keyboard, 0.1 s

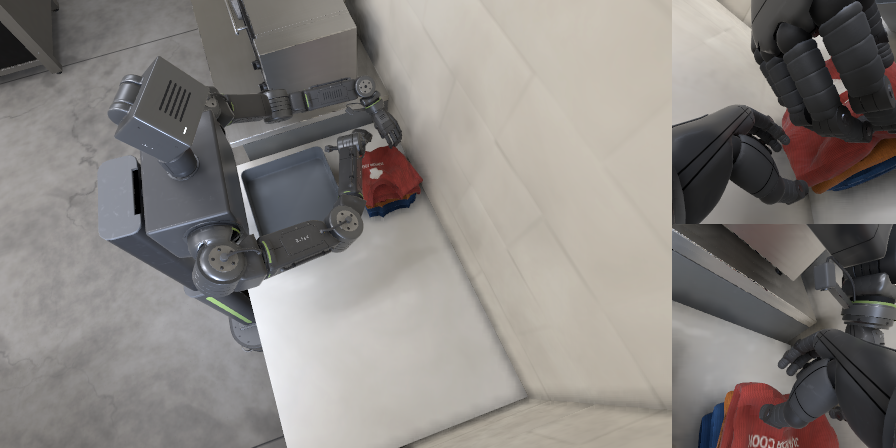R 22 1075 746, 8 99 6, 22 -8 97, 44, tips 13 11 104, 18 67 105, 3 68 105, -11 69 102, -23 69 91. L 124 1083 780, 25 96 -8, -49 20 85, 44, tips 13 -11 104, 18 -67 105, 3 -68 105, -11 -69 102, -23 -70 92. Base. Camera 1208, -5 92 40, 100 5 0

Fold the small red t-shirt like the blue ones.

-
